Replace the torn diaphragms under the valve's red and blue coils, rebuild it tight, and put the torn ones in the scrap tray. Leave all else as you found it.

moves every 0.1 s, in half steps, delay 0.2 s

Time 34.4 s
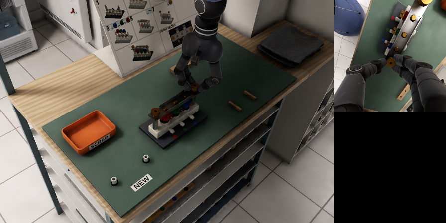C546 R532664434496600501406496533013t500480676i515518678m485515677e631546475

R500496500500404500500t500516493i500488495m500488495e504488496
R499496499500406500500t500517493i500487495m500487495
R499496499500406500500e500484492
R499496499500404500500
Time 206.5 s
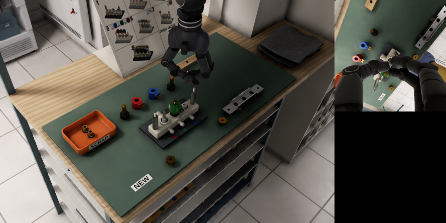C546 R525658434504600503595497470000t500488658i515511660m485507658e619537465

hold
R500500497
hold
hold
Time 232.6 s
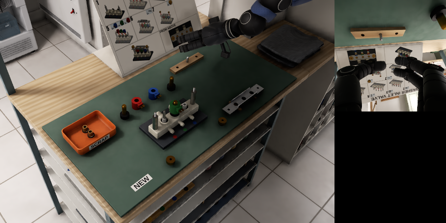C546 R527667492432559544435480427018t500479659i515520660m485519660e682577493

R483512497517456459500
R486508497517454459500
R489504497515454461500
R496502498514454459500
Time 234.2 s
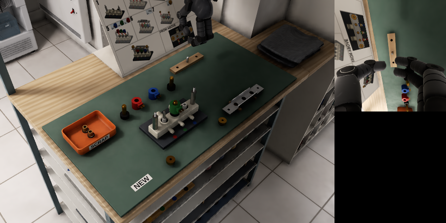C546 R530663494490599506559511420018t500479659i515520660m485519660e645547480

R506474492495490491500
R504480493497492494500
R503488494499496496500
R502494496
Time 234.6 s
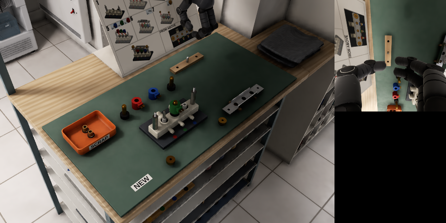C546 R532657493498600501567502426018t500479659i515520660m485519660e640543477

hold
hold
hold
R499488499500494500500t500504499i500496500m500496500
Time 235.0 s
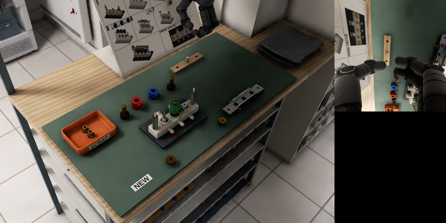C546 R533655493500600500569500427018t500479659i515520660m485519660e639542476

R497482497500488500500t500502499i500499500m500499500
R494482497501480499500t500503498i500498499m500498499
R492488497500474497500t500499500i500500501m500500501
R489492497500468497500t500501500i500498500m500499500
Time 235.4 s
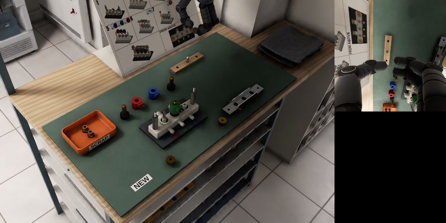C546 R532653493500600500573500432014t500481658i515518660m485517660e639541475

R490498495502466496500t500502500m500498500
R492512497503466497500t500500501i500499500m500499500
R492528497501468499500t500502499i500498499m500498499
R493552498501472499500t500500501i500499500m500499500
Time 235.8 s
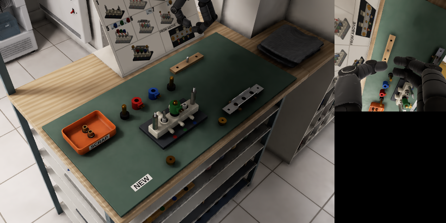C546 R530653493503600501587498451011t500483658i515516660m485516660e634538473

R494572497501478499500t500502499i500498499m500498499
R497584497501486499500t500502499e480562522
R499582496t500500501i500500501m500501501e488570528
R500564497501496501500t500499501m500501501e492556521
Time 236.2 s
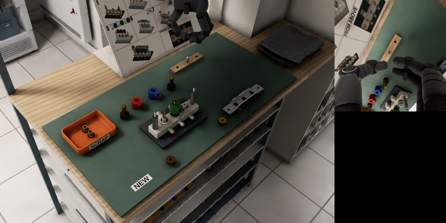C546 R529663493504600502594497467009t500483658i515515660m485515659e630542473

R500542497501498501500
R500518497
hold
R502498496
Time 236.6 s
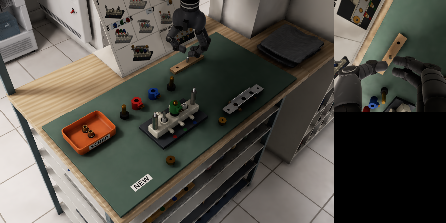C546 R529678493504600502595497470009t500483658i515515660m485515660e628553477

hold
hold
hold
R500508497
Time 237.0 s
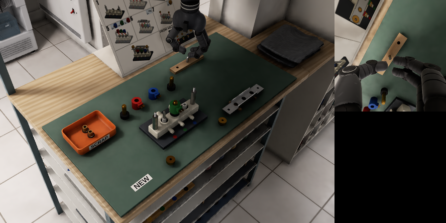C546 R529679493504600503595497470010t500483659i515515660m485515660e628553477

R502520496
R502536496
R500542497e491544514
R499534499e495548515
R500522497e498540513
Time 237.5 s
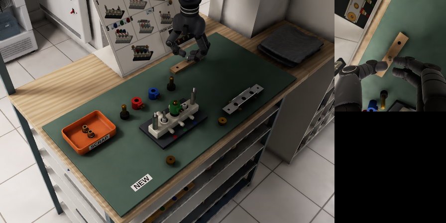C546 R529684493504600502595497470010t500483659i515515660m485515660e628556478

Re498524507
R502500496
hold
Rt500504500i500495499m500496500
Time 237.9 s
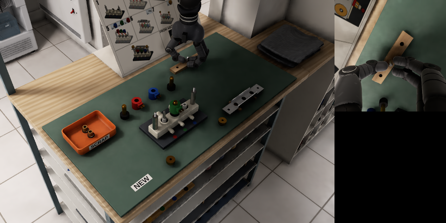C546 R529689493504600502595497470010t500483658i515515660m485515660e628562480

Rt500505500m500495500
Ri500495500m500495500
Rt500504500i500495500m500495500
Rt500499500i500500499m500501500
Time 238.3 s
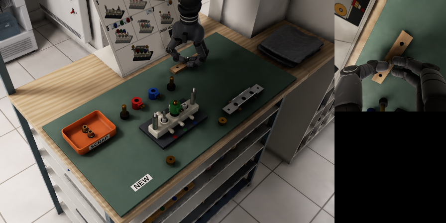C546 R529689493504600502595497470004t500486658i515512660m485512660e628563481

Rt500500499i500499499m500500499
R500498497t500502498i500498498m500499499
Rt500503498i500497498m500497498
hold
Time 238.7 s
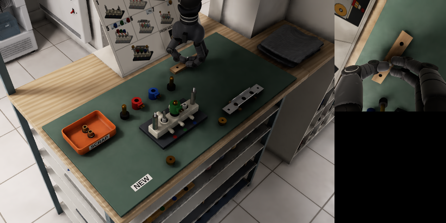C546 R529689493504600502595497470001t500487658i515511660m485510660e628563481

R500494497t500504498i500496498m500498499
R500488497t500503499i500497499
R500482497t500501500i500498499m500501501
R500474497
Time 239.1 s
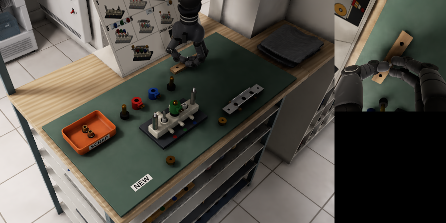C546 R529689493504600502595497470000t500488658i515511660m485508658e628563480

R502466496
R500444492i500497499
R499422484
R495406466
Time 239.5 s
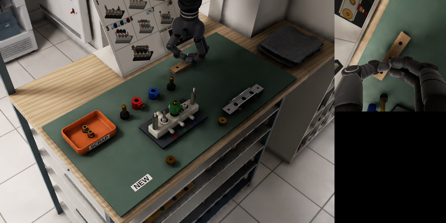C546 R529685493503600503595497470000t500488658i515511660m485508659e629560480

R496410446t500502499e501452480
R494424423m500499500
R492440406t500503499i500496499e489462480
R491460396t500503498i500496498e481454471
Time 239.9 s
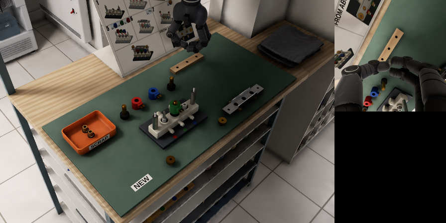C546 R528668487503600503595498470000t500488658i515511660m485508659e631551477

R491476391t500504498m500499499e477458470
R492488387i500495497m500499499e474478478
R491494388m500498500e472494485
R491498388t500504498e471498486
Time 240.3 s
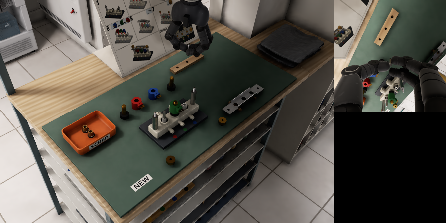C546 R527659469503600503595498470000t500488658i515511660m485507659e629540472

R492502389m500499500e467502485
R492504392
R493506402
R495510425
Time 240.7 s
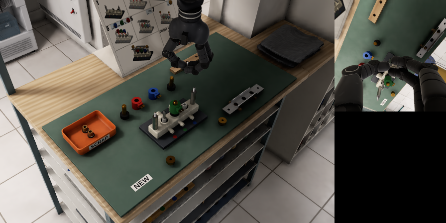C546 R525659446504600503595498470000t500488658i515511660m485506659e623538468

R497514453t500503499i500495498
R499510479m500501501
R500502492t500502499i500496498m500502501
hold
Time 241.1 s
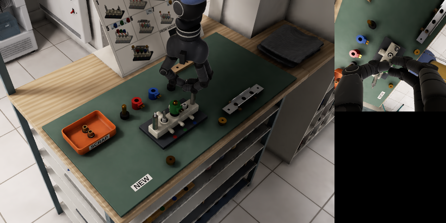C546 R524661427504600503595497470000t500488658i515511660m485506658e616539465

hold
R500508497
R500524497
R500544497
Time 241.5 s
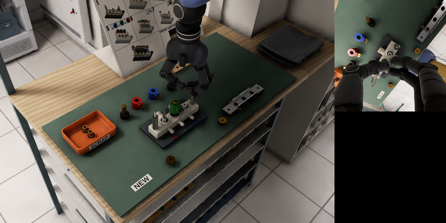C546 R524662426504600502595497470000t500488659i515511661m485507659e616540465

R500556497e480530505
R500548497e483524502
R502530496e491520505
R502512496501500501500m500499500e497514506
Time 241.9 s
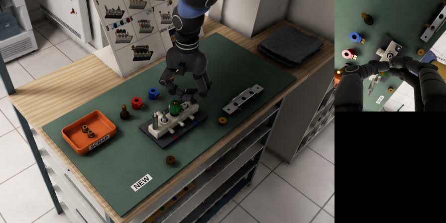C546 R524669426504600502595497470000t500488659i515511661m485507659e613545466

Re497510503
hold
R500498497
hold
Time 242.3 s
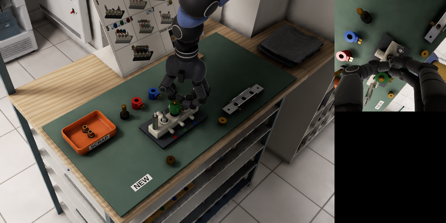C546 R524675426504600503595497470000t500488659i515511661m485507659e612547467

hold
hold
R500498497
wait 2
R501498499
hold
R503502497
R502504496
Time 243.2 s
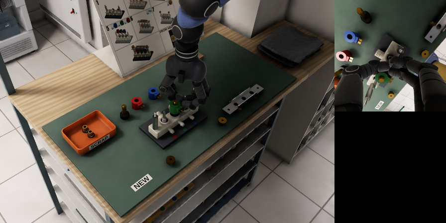C546 R524675426504600503595497470000t500488659i515511661m485507659e612547467

hold
hold
R500498497
hold
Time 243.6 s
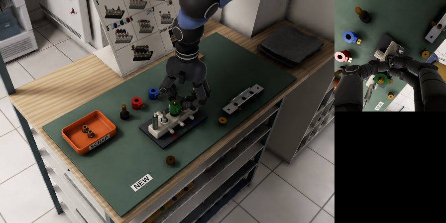C546 R524676426504600503595497470000t500488659i515511661m485507659e612548467

hold
R500500497
R500504497
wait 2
Rm500501500
hold
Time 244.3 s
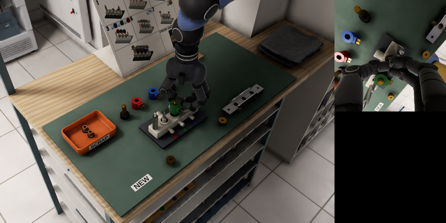C546 R524677426504600503595497470000t500488659i515511660m485507659e612548467

Rt500501499i500497498
Rt500501500i500499500m500499500
R500496497t500499500i500501500m500501500
Rt500498500i500502500m500502500
Rt500496500i500504500m500504500
Rt500495500i500505500m500504500
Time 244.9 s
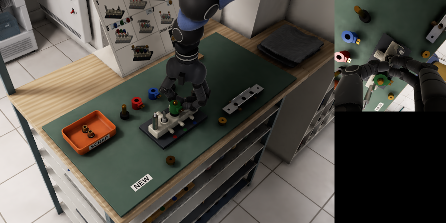C546 R524677426504600503595497470000t500488659i515511661m485507659e612548467

Rt500497500i500503500m500506500
Rm500505501
R500488497
R500472497
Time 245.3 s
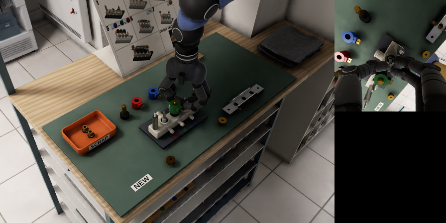C546 R524677426504600503595497470008t500483659i515516661m485512659e612548467

R500454497
R500438497
R500436497
R500446497e509470489
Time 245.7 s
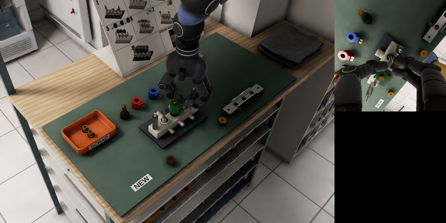C546 R524673426504600503595497470010t500483659i515516661m485515660e614545467

R500468497
R500484497
hold
hold
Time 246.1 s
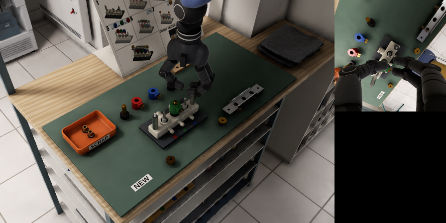C546 R524661426503600503595498470010t500483659i515516661m485515660e616539465

hold
Rt500497503i500502502m500503503
Rt500483514i500518513m500519514
Rt500458521i500545521m500546521
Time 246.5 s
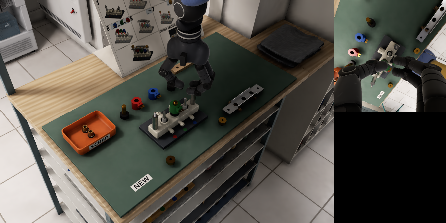C546 R524661426504600503595497470010t500483659i515516661m485515660e616539465

Rt500440515i500561515m500561515
Rt500445504i500554504m500554504
Rt500466497i500532497m500532497
Rt500484497i500515497m500515497
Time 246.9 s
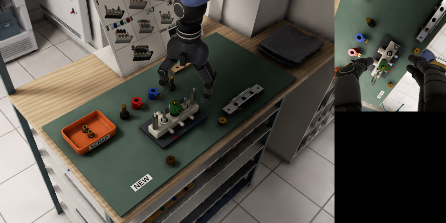C546 R524661426504600503595497470091t500443680i515557682m485557681e616539465

Rt500495498
Rt500498499
R498494504500502500500t500508500i500492500m500492500
R494486517500508500500t500512500i500488500m500488500
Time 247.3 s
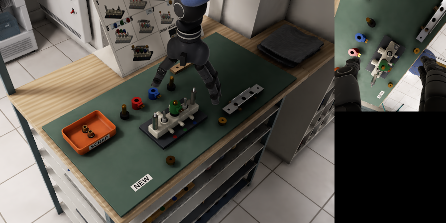C546 R524661426504600503595497470152t500409677i515591678m485591678e616539465

R489482535499516499500t500511499i500490499m500490499
R484484553499524499500t500509499i500491499m500490499
R481492567497528500500t500506499i500490499m500489499
R479496572497532500500t500506500i500488500m500488500
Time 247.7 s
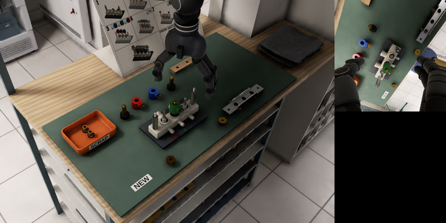C546 R523659432505600502592496462135t500421677i515578678m485578678e617539465

R481500573499532501500t500506500i500488500m500488500e502520511
R479506572499532501500t500507500i500487500m500487500e498522510
R479518569499530501500t500508500i500488500m500488500
R482536563499528501500t500508500i500488500m500488500
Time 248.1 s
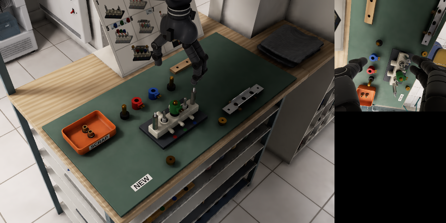C546 R518659448504600498582495442113t500429677i515564678m485564678e619542468

R486548549500522500500t500508500i500488500m500488500
R492550527501512501500t500509500i500488500m500488500
R497534506501504501500t500510500i500488500m500488500
R501514499t500510500i500488500m500488500
